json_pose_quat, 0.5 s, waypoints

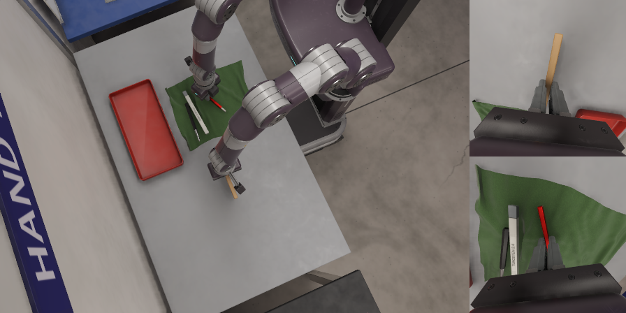R 413 -22 25, 1 1 -100, -90 -44 -1, 8. L 460 271 73, -1 0 -100, 100 1 -1, 12. Base. Camera 514 528 1462, -7 -21 -98, -93 38 -1
{"right": {"position": [0.413, -0.022, 0.025], "rotation": [0.006, -0.850, 0.527, -0.002], "gripper": 0.008}, "left": {"position": [0.460, 0.271, 0.073], "rotation": [0.001, -0.704, -0.710, 0.003], "gripper": 0.012}, "base": [0.000, 0.000, 0.000]}

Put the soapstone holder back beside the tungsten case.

{"right": {"position": [0.411, -0.024, 0.027], "rotation": [0.068, -0.847, 0.525, -0.044], "gripper": 0.000}, "left": {"rotation": [0.002, -0.699, -0.715, 0.003], "gripper": 0.000}, "base": [-0.001, -0.001, 0.000]}
